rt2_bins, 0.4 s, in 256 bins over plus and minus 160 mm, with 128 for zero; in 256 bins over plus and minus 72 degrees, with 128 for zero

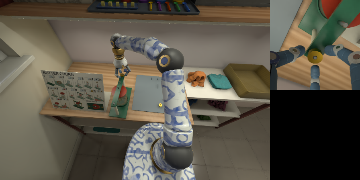R 537 290 194, 0 0 -100, 1 100 0, 40, tips 0 -28 146, 24 14 147, -24 14 147. Base. Camera 13 156 738, 58 4 -81, 7 -100 0

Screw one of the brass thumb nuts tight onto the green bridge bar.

0 127 127 128 127 128 127 217 128 137 128 120 124 127 136 123 128 128 128 128
